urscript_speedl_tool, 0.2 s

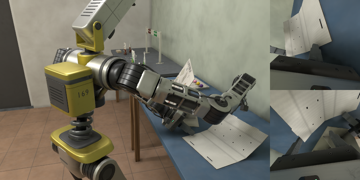R 416 511 972, -24 90 37, -93 -11 -34, 93. L 263 595 934, 77 54 -35, -49 84 22, 0. Base. Camera 610, -1 36 93, 100 2 0

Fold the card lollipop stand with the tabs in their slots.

speedl(in_tool([-0.023, 0.063, -0.066, 0.03, 0.04, -0.08]), a=5) # right
rq_move(60) # right
speedl(in_tool([0.000, 0.000, 0.000, 0.00, 0.00, 0.00]), a=5) # left
rq_move(255) # left
set_base([0.000, 0.000, 0.00])
